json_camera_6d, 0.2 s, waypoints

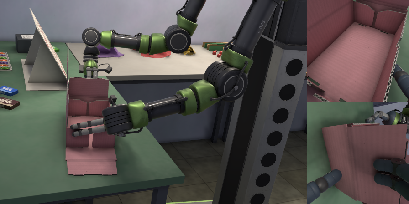R -234 -39 1465, 12 77 -63, 20 -64 -74, 45, tips 0 -32 129, 12 30 130, -12 30 131. L -174 82 1296, -58 18 79, 79 -10 60, 126, tips 0 60 146, 12 -106 125, -12 -103 128. Base. Camera 650, 13 -91 -38
{"right": {"position": [-0.234, -0.039, 1.465], "rotation": [0.973, 0.037, 0.229, 0.199, -0.638, -0.744], "gripper": 0.045, "thumb": [0.000, -0.032, 0.129], "index": [0.012, 0.030, 0.130], "middle": [-0.012, 0.030, 0.131]}, "left": {"position": [-0.174, 0.082, 1.296], "rotation": [-0.183, -0.979, 0.086, 0.793, -0.095, 0.602], "gripper": 0.126, "thumb": [0.000, 0.060, 0.146], "index": [0.012, -0.106, 0.125], "middle": [-0.012, -0.103, 0.128]}, "base": [0.000, 0.000, 0.000]}

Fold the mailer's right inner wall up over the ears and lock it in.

{"right": {"position": [-0.234, -0.023, 1.443], "rotation": [0.973, 0.037, 0.229, 0.200, -0.635, -0.747], "gripper": 0.046, "thumb": [0.000, -0.032, 0.130], "index": [0.012, 0.030, 0.131], "middle": [-0.012, 0.031, 0.131]}, "left": {"position": [-0.174, 0.086, 1.298], "rotation": [-0.214, -0.975, 0.066, 0.800, -0.136, 0.585], "gripper": 0.126, "thumb": [0.000, 0.057, 0.146], "index": [0.012, -0.102, 0.130], "middle": [-0.012, -0.102, 0.129]}, "base": [0.000, -0.001, -0.001]}
